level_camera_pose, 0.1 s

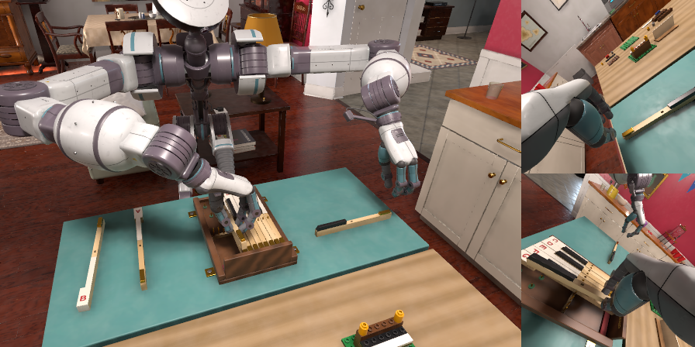R -55 549 634, 7 100 -7, 94 -4 33, 7, tips 21 43 154, 31 69 155, 5 72 155. L 370 538 783, 11 99 -2, -33 6 94, 20, tips 21 -38 153, 30 -79 155, 6 -78 154. Base. Camera 651, 1 54 84, 100 -1 0
R486637409507600493594496533007t500500500i500500500m500500500 L592635446511599498467506594020t500500500i500500500m500500500 B500500500

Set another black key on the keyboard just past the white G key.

R486638408505599488595498530000t501521493i499485494m501494498 Lm500499500
